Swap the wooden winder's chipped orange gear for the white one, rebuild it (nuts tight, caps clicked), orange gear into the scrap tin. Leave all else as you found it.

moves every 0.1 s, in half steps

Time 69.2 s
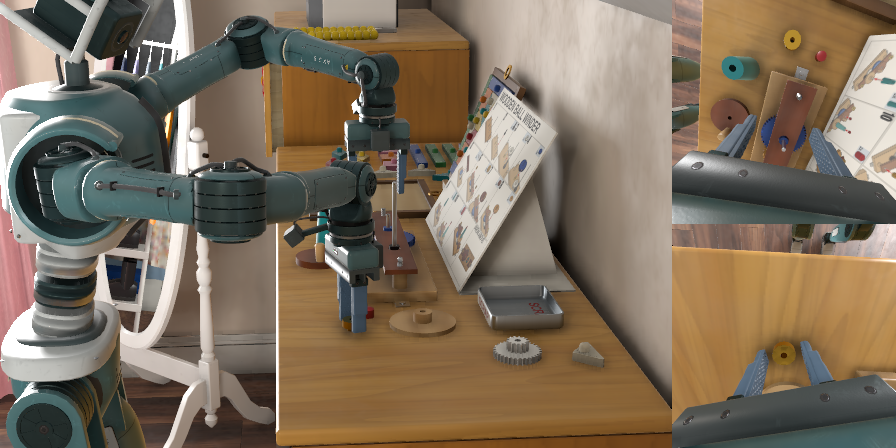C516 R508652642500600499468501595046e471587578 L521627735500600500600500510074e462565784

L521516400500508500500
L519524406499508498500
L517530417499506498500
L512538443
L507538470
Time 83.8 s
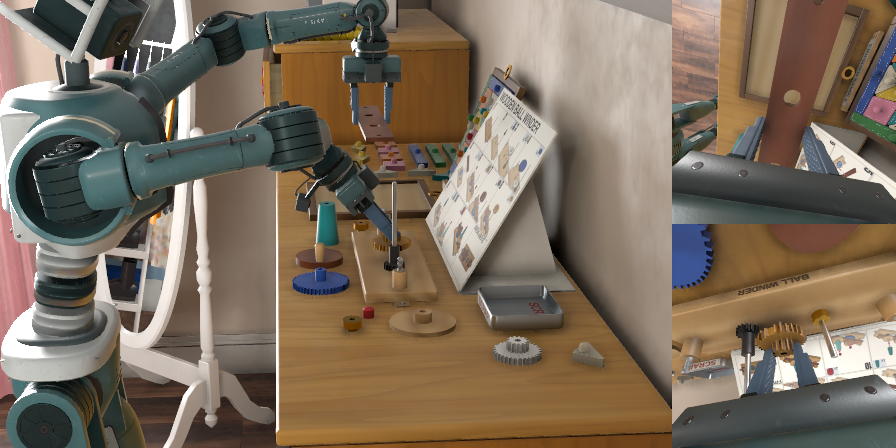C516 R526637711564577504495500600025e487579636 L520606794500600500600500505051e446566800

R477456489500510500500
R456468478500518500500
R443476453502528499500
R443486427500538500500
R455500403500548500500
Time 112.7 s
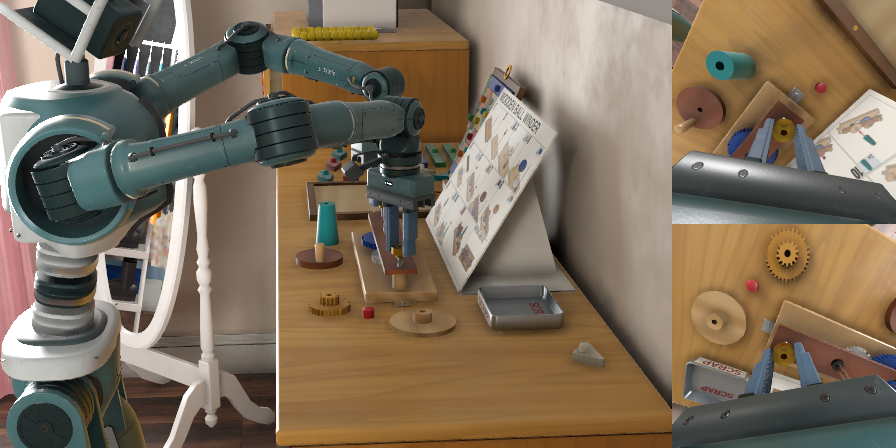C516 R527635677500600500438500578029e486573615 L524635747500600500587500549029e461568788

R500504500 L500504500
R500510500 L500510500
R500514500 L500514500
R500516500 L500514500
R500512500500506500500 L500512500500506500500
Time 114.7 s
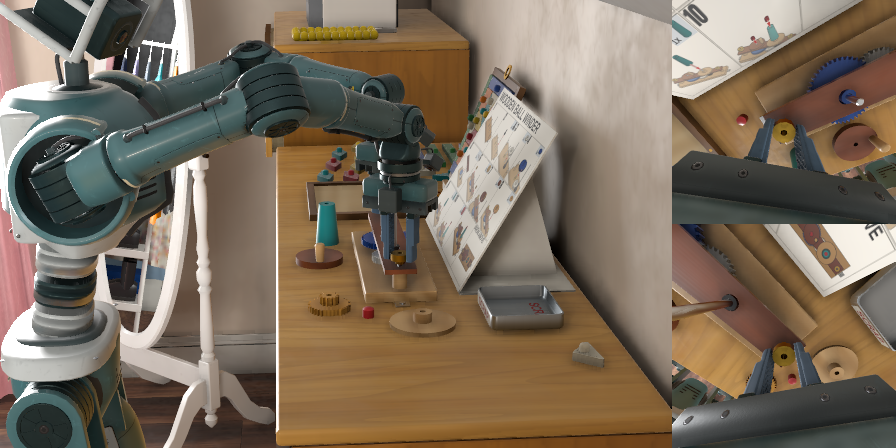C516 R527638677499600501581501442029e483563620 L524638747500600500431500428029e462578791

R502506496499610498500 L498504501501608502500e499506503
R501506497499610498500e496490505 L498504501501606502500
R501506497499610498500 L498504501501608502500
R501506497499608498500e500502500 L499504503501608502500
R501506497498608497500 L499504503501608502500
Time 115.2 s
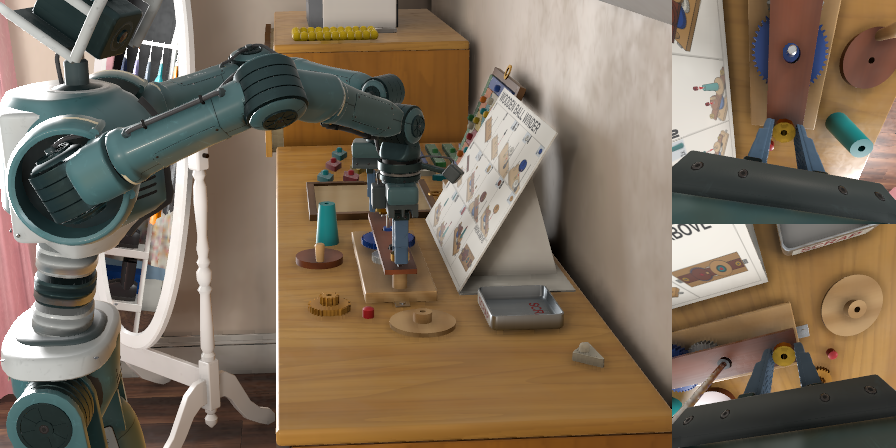C516 R527638677499600501493501400029e482561621 L524638747501600500402501520029e462579791

R501506497499610498500e500500500 L499504503501608502500
R501506497499610498500 L499504503501608502500
R501506497499610498500e502504499 L499504503501606502500
R501506497501610497500 L499504503501606502500
R501506497502608499500e502504496 L499504503501606502500e500500500
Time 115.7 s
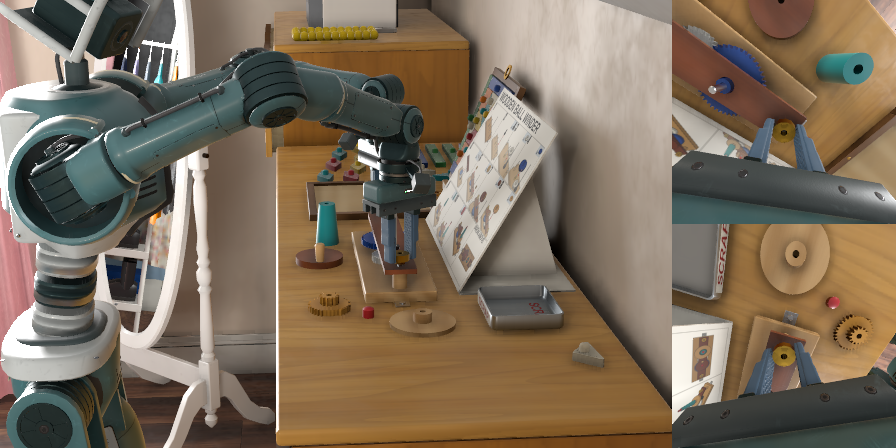C516 R527638677500600500411500454029e482560622 L524638747501600499464501593029e462582791

R501506497502608499500e502504496 L499504503501606502500
R501506497501610497500 L499504503501608502500
R502506499499596498510 L499504503501594502510
R502506499500518500508 L499504503501516502508
R502506499500436500500 L499504503501434502500
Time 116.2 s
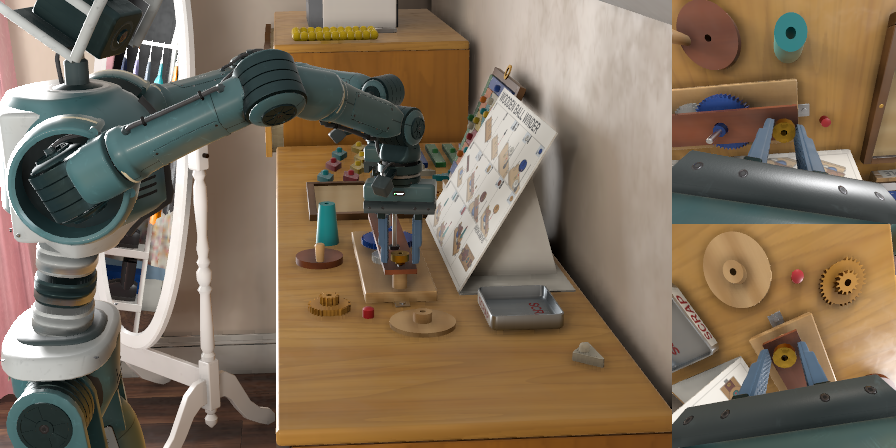C516 R527639677499600500400499507037e482560623 L524638747501600499519501598029e462582792

R500500500500398500500 L499504503503396501500
R500500500498390501500 L499504503503388501500e501492497
R500500500498388501500 L499504503501384502500
R500502500498388501500 L500504500500384500500
R500500500498388501500 L499500498502386499500e499490498
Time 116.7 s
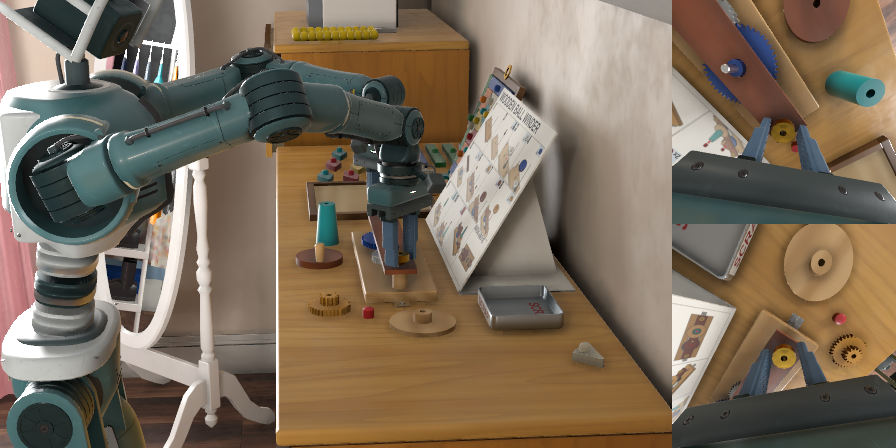C516 R527639677500600500443500418037e483565619 L524639747500600500424500565037e462581791

R500500500499390503500 L500498500502390499500
R500500500499390503500 L500498500499390498500
R500502500498390501500 L500502500499390498500e501488497
R501500502500390500500 L500500500500390500500
R498500501499388503500 L500498500500388500500
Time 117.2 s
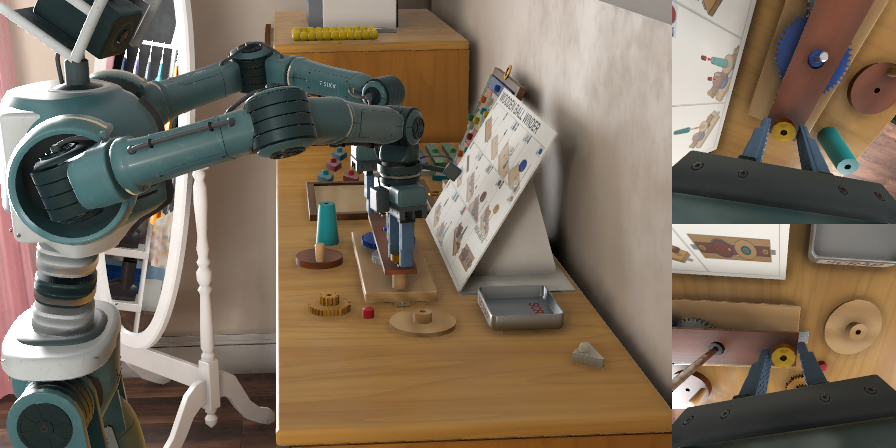C516 R527638677500600500543500410037e485570616 L523638747500600500406500467037e462578791

R500500500499388503500 L500500500502388499500
R500502500499390503500e502510496 L500502500502390499500
R500500500500390500500 L500500500500390500500
R500500500500390500500 L500500500499390498500
R500502500499388503500 L500500500502388499500e498488497
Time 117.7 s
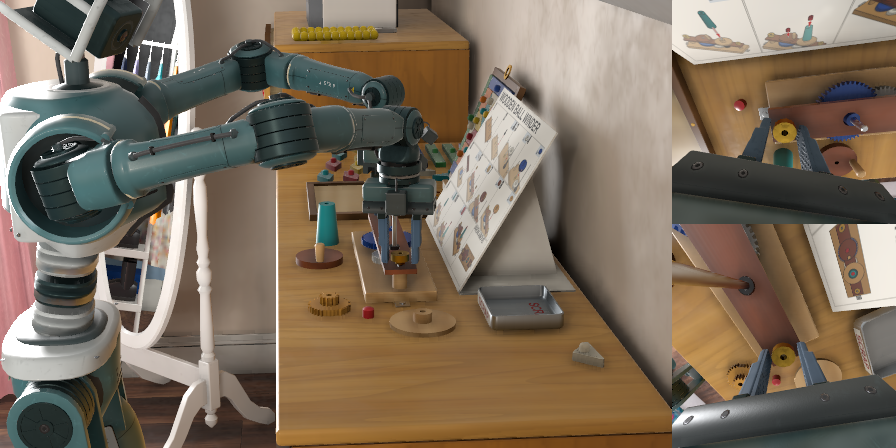C516 R527639677500600500600500492037e486573615 L523638747500600500482500402037e462577791

R500502500499388503500 L500500500502388499500
R500500500498390501500 L502500499500390500500
R498500501498388501500 L500500500499390498500
R499500503498388501500e502506499 L500500500500388500500e498486497
R500500500499388503500 L500500500500388500500
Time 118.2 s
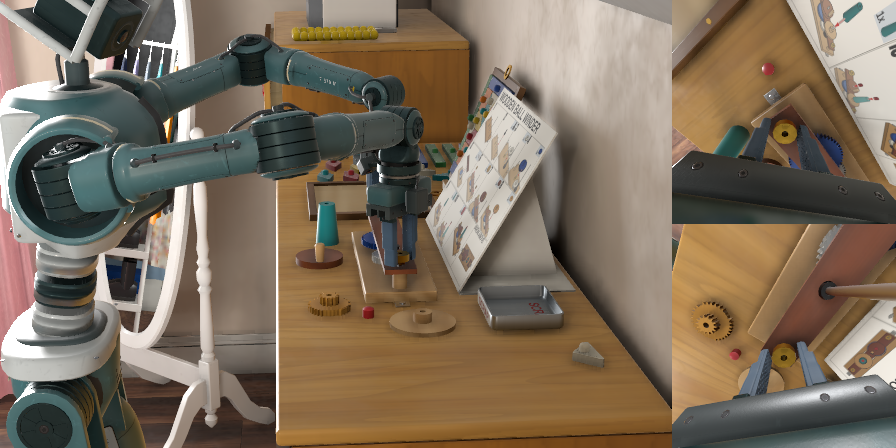C516 R527638677500600500557500582037e486577614 L524638747500600500576500435037e462574790

R500500500499390503500 L502500499502390499500
R500502500498390501500 L499500498502390499500
R500500500498390501500 L499500498500390500500
R500500500499390503500 L500500500500390500500e499484494
R500500500499388503500 L500500500500388500500
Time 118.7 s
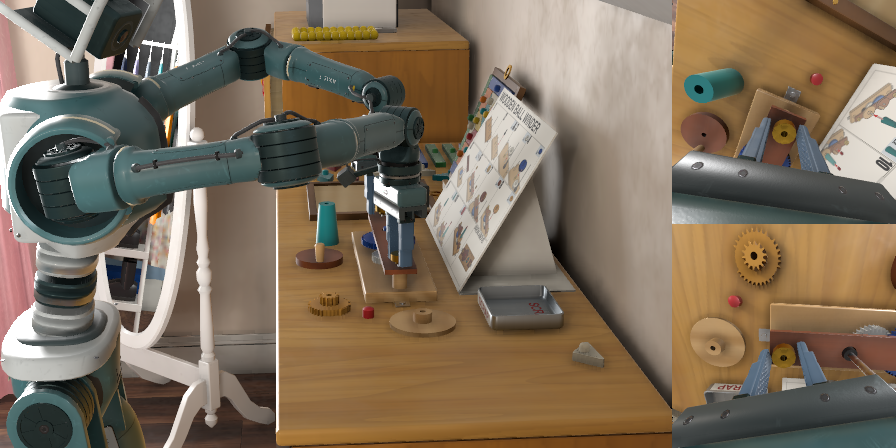C516 R527639677500600500468500595037e487580614 L524639747500600500597500522037e462571788

R500500500500396500500 L500498500500396500500
R500500500500434500500 L500500500500434500500
R500500500
L500500500500496500500
R500500500500500500463 L500500500500500500463
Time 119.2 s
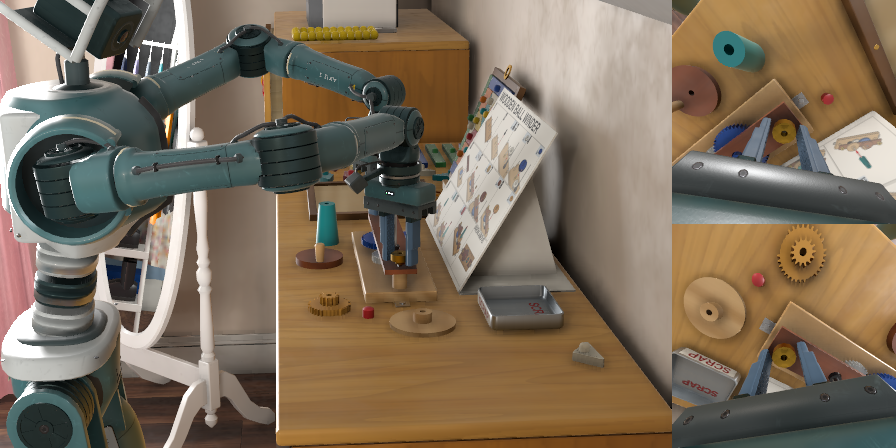C516 R527639677500600500426500567037e487581613 L524638747500600500574500567035e462569788

hold
hold
hold
hold
hold
R500500500500546500500e498492501 L500500500500546500500
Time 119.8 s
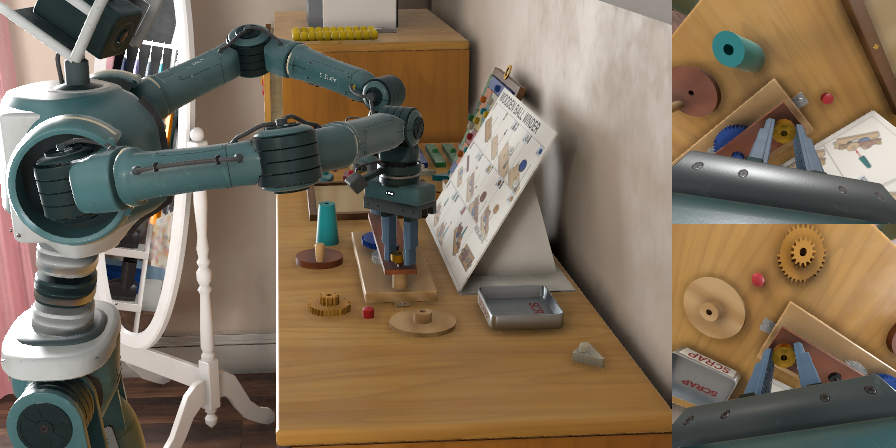C516 R527639677500600500429500570028e487581613 L524638747500600500577500564027e462569788

R500500500500592500500 L498500501500594500500
R500500500501608497500 L498500501500610500500
R500500500501610497500 L498500501500610500500
R500500500501612497500e499484506 L498500501500612500500
R500500500502612499500 L498500501501610502500
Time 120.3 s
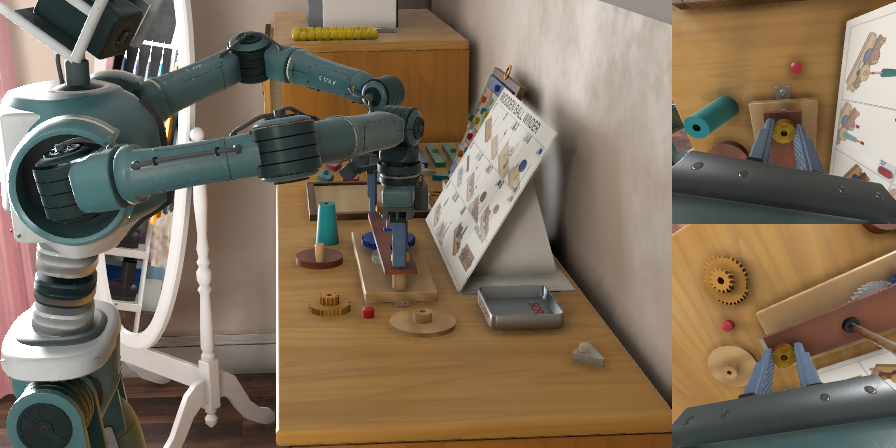C516 R527639677500600500523500597028e487578614 L524638747501600500594500466027e462573789

R500500500501612497500 L498502501499610503500e501506502
R500500500501610497500 L498502501499612503500
R500500500501610497500 L498502501501612502500
R500500500501610497500 L498502501501610502500
R500500500502610496500 L498502501501610502500
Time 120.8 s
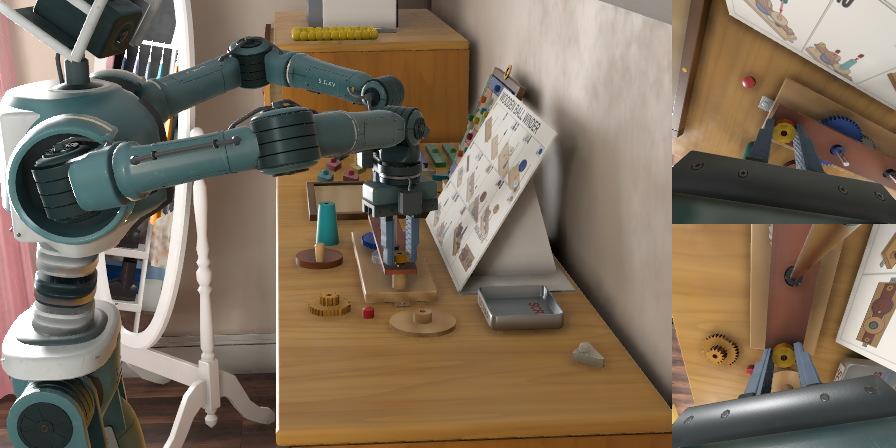C516 R527639677499600499592501539028e486576615 L524638747501600500528500404027e462575790

R502500499502610496500e496484500 L498502501501610502500
R502500499501612497500 L498502501501612502500
R502500499501612497500 L498502501501612502500e502502499
R502500499500610496500 L498502501502610503500
R502500499498610497500 L498502501502612503500
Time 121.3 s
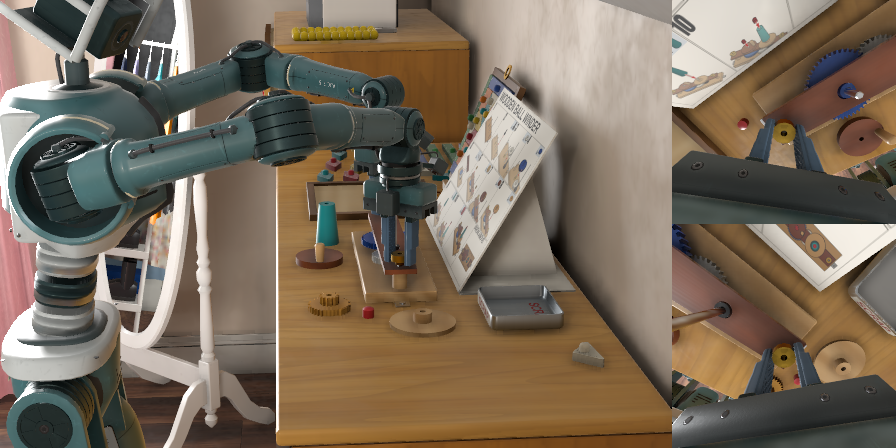C516 R527639677499600501580501440028e486572615 L524638747501600499431500427027e462578791

R502500499499612498500 L498502501501612502500
R502500499499612498500 L498502501501610502500
R502500499498610497500e494478509 L498502501501610502500
R502500499500610496500 L498502501501612502500
R502500499499610498500 L499502503501612502500
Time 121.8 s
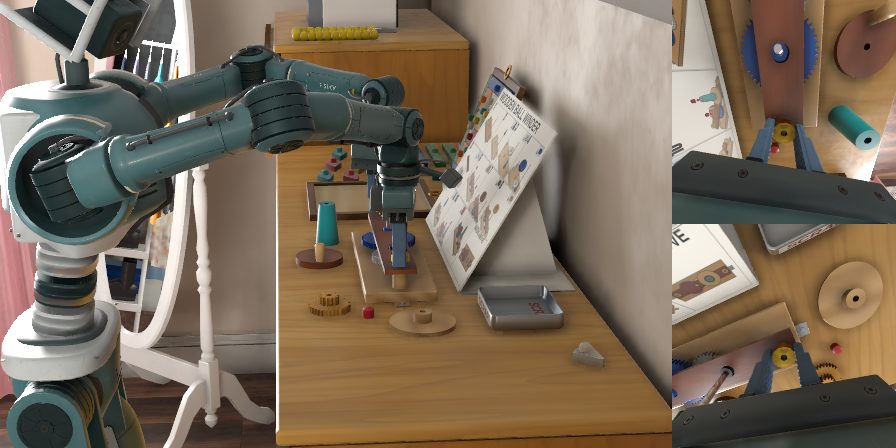C516 R527639677500600500479500402028e484568617 L524638747501600499406501533027e462580791

R501500497499610498500 L499502503501610502500e500500500
R501500497501612497500 L499502503501610502500
R501500497501610497500 L499502503501610502500
R501498497501612497500e492476514 L499502503501612502500
R501498497499612498500 L499502503501612502500
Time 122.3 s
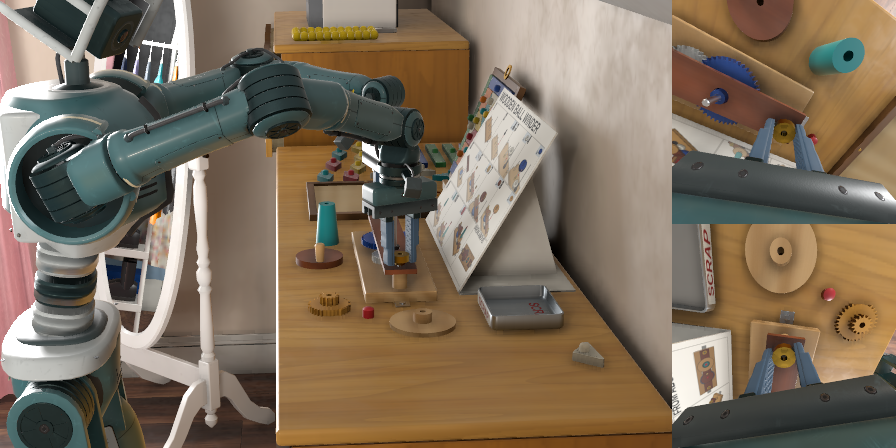C516 R527639677500600500405500469028e483563620 L524638747500600499481501598027e462582791

R501498497499612498500 L499502503501612502500
R502498496501596497510 L499502503503596501510
R501498497499518498509 L499502503503520501500
R501498497497434499500 L498502501501436502500e499490498
R500502500498396501500 L499500498500396500500
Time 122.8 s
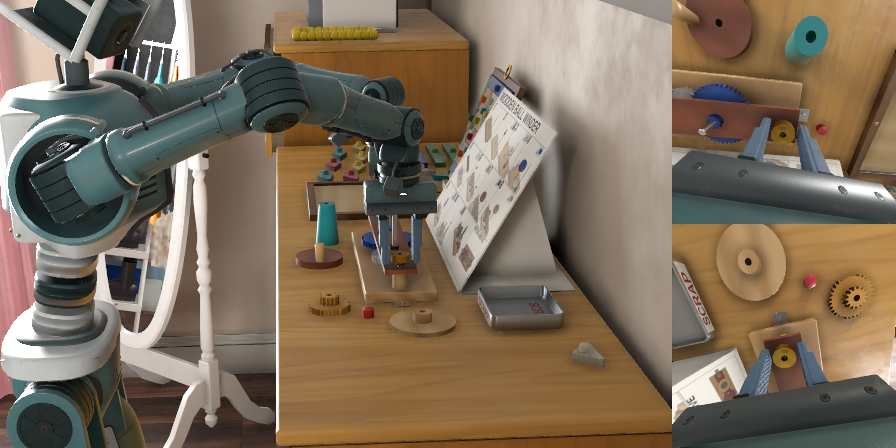C516 R527639677500600500401500485037e482562621 L523639747500600500498500600037e462582791

R500502500498390501500 L502498499502390499500
R500500500498390501500 L500500500502388499500
R501500502499390503500 L500500500502388499500
R498502501499388503500e505514492 L500500500499390498500e499490498
R500500500500388500500 L500500500499390498500
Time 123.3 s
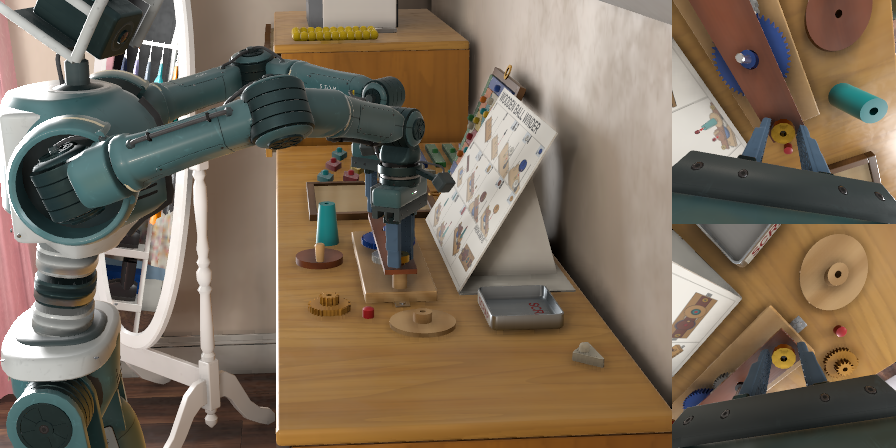C516 R527639677500600500464500407037e484567618 L524639747500600500412500548037e462581791

R500500500498388501500 L500498500499388498500
R500502500499390503500 L500500500500388500500
R501500502499388503500 L500500500500388500500
R500500500498388501500 L500500500502390499500e499490498
R498500501498390501500 L500500500502390499500
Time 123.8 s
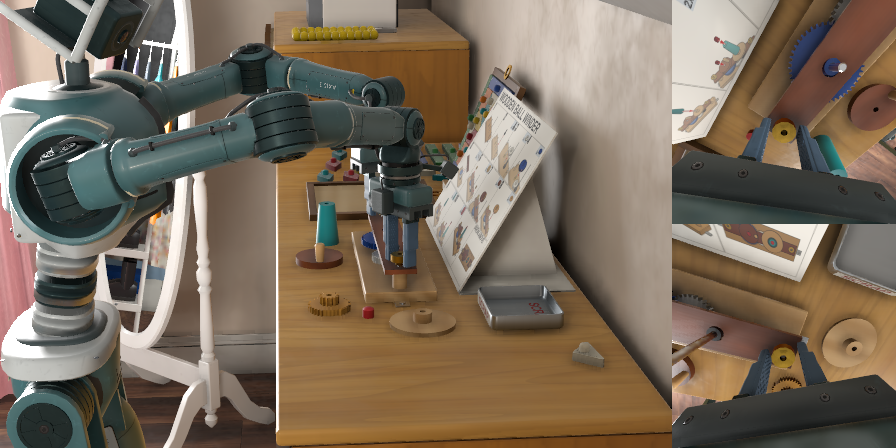C516 R527639677500600500563500422037e485571616 L523639747500600500415500448037e462579791

R498502501499390503500 L502500499500388500500
R500500500501390502500 L502500499499390498500e499490498
R502500499499390503500 L500500500502390499500
R500500500498390501500 L497498499502390499500
R499500503498388501500e502506499 L500500500500388500500e498488497
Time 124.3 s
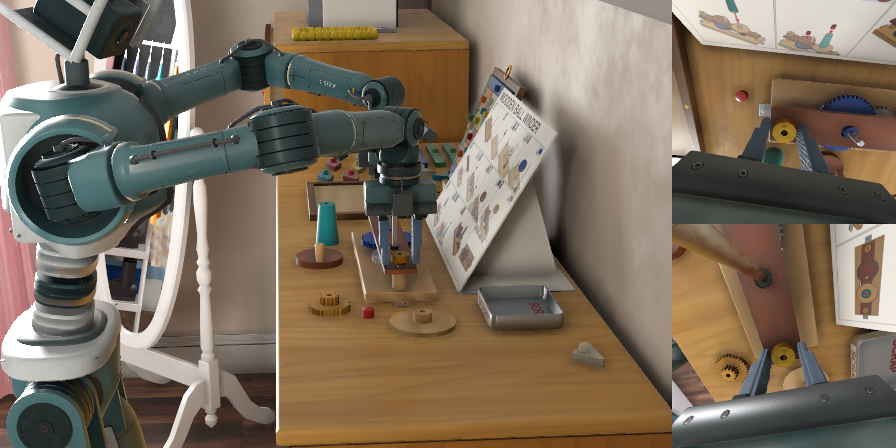C516 R527639677500600500599500515037e486575615 L523639747500600500502500400037e462577790

R500500500499388503500 L500500500499388498500
R500500500499388503500 L500500500502388499500
R500502500499388503500 L500500500500388500500
R500500500499390503500 L500500500500390500500
R500500500498390501500 L500500500500388500500e498486497
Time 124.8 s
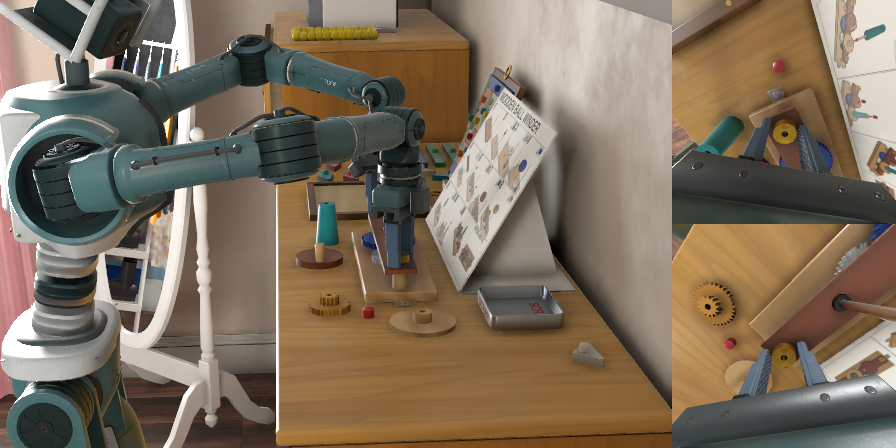C516 R527639677499600500546500589037e487578614 L523639747500600500582500443037e462574790

R500500500500390500500 L502500499502390499500
R500500500501388502500 L500500500502390499500
R500502500499388503500e500502500 L500500500500388500500
R500500500498388501500 L500500500499388498500
R498498501498396501500 L500500500500396500500e499484494
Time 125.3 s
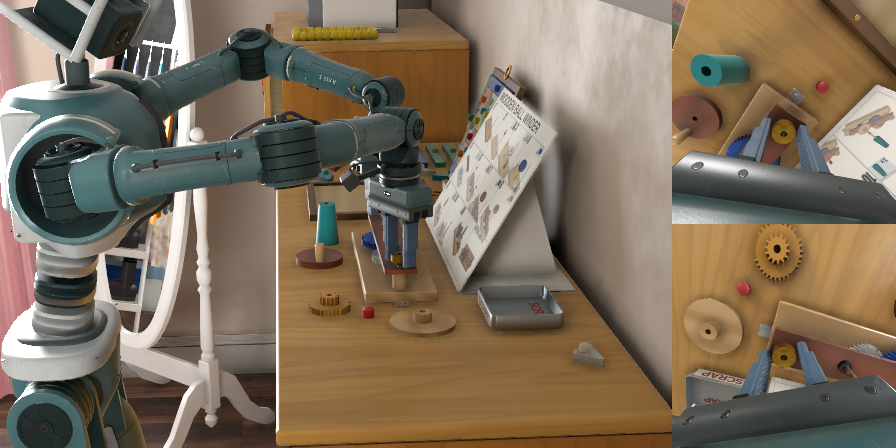C516 R527639677500600500438500578037e487580613 L524639747500600500586500551037e462571788

R499500498498436501500 L499500498500436500500
R502500499500476500500 L502498499500478500500
R501500502500496500500 L500500500
R500500500500500500463 L498500501500500500463
hold
